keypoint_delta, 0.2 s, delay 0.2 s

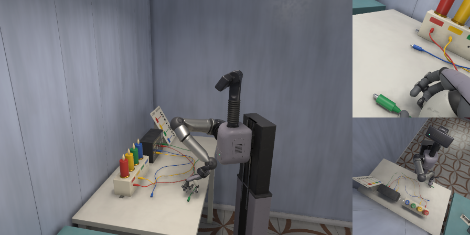R 68 854 1264, -13 89 -43, -96 0 29, 14, tips 14 20 91, 14 58 92, 5 37 62, -8 33 55. Base. Camera 881, 0 31 95, 100 1 0

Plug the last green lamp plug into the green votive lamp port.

R493523479496499501505499498t501505500i500496500m500500500r500500500 B500500500
